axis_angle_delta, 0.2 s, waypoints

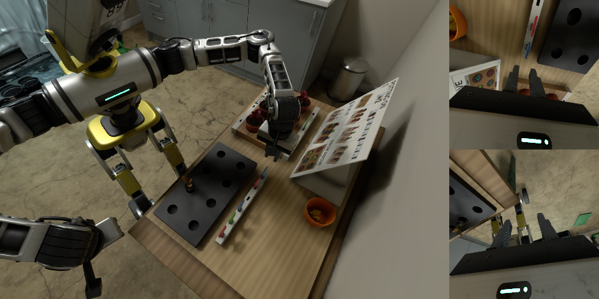R 403 -220 174, -34 2 -94, -6 -100 0, 54. L 479 301 146, 0 0 -100, -96 -27 0, 22. Base. Camera 702 -84 748, -46 38 -81, 64 77 0

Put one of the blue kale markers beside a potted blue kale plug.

right position: 0.0 0.0 0.0
left position: 0.5 -2.6 -1.6; rotation: -0.93 -0.13 -0.34 0.2
base: 0.0 0.0 0.0
